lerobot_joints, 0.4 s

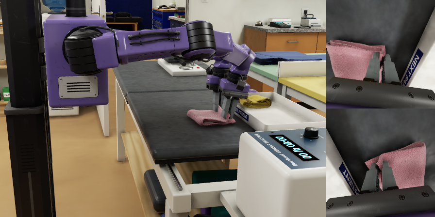R joints 98 8 65 62 -33 -92 -14, 557 -22 36, -17 7 -98, -98 4 18, 13. L joints 82 23 93 76 -59 -105 -6, 559 72 33, -6 -6 -100, 100 -4 -6, 12. Torso joints 598. Base. Camera 38 -1263 439, 22 94 -28, 98 -22 1
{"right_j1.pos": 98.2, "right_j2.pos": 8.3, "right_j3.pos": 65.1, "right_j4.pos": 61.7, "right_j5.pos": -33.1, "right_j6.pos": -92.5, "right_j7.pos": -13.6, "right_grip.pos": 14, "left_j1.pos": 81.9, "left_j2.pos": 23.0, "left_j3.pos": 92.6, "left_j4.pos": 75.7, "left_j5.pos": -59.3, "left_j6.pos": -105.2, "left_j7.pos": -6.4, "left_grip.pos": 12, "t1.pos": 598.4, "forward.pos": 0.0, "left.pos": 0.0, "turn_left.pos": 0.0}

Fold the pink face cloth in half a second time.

{"right_j1.pos": 98.2, "right_j2.pos": 8.3, "right_j3.pos": 65.1, "right_j4.pos": 61.7, "right_j5.pos": -33.1, "right_j6.pos": -92.5, "right_j7.pos": -13.6, "right_grip.pos": 7, "left_j1.pos": 82.0, "left_j2.pos": 24.6, "left_j3.pos": 92.3, "left_j4.pos": 78.9, "left_j5.pos": -60.4, "left_j6.pos": -104.1, "left_j7.pos": -5.3, "left_grip.pos": 12, "t1.pos": 598.3, "forward.pos": 0.0, "left.pos": 0.0, "turn_left.pos": 0.0}
